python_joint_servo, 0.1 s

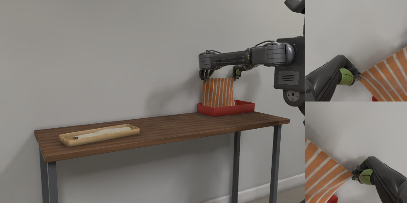R joints 106 30 -120 91 30 -56 94, 679 -162 220, 47 -14 -87, 88 -1 47, 0, tips 14 44 125, 27 49 125, 4 49 126, -13 47 122, -27 49 109. L joints 84 29 -86 90 22 -65 77, 675 101 231, 48 1 -88, -88 -2 -48, 0, tips 14 -40 125, 20 -49 125, 4 -48 126, -13 -47 122, -28 -49 109. Torso joints 405. Base. Camera -851 1285 376, 88 -45 -16, -46 -89 0
right.servo_j([1.843, 0.517, -2.099, 1.580, 0.520, -0.981, 1.632])
right.gripper.move(0.000)
right.move_thumb(0.014, 0.044, 0.125)
right.move_index(0.027, 0.049, 0.125)
right.move_middle(0.004, 0.049, 0.126)
right.move_ring(-0.013, 0.047, 0.122)
right.move_little(-0.027, 0.049, 0.109)
left.servo_j([1.466, 0.513, -1.509, 1.571, 0.389, -1.128, 1.347])
left.gripper.move(0.000)
left.move_thumb(0.014, -0.040, 0.125)
left.move_index(0.020, -0.049, 0.125)
left.move_middle(0.004, -0.048, 0.126)
left.move_ring(-0.013, -0.047, 0.122)
left.move_little(-0.028, -0.049, 0.109)
torso.move(0.405)
base.move(0.000, 0.000, 0.000)

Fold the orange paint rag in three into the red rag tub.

right.servo_j([1.851, 0.521, -2.100, 1.582, 0.582, -0.966, 1.590])
right.move_thumb(0.018, 0.070, 0.114)
right.move_index(0.019, 0.035, 0.119)
right.move_middle(0.005, 0.042, 0.122)
left.servo_j([1.470, 0.516, -1.505, 1.571, 0.452, -1.132, 1.311])
left.move_thumb(0.018, -0.067, 0.114)
left.move_index(0.019, -0.036, 0.120)
left.move_middle(0.005, -0.041, 0.122)
left.move_little(-0.028, -0.050, 0.109)
